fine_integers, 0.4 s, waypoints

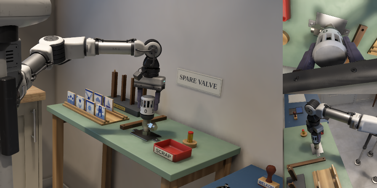R 784 -196 124, 0 0 -100, -11 99 0, 56. Camera -401 -751 521, 87 43 -26, 46 -89 6
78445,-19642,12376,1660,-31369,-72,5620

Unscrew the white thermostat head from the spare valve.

78458,-19743,12367,15356,-27359,75,4631
